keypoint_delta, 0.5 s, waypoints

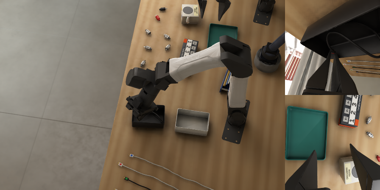R 304 1455 1310, -22 88 -42, -95 -29 -9, 75. L 18 1510 868, -42 85 -33, 66 4 -75, 9. Camera 1556, 1 84 54, 100 -2 0

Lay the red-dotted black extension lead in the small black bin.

R500500500 L500514481485508541501507542
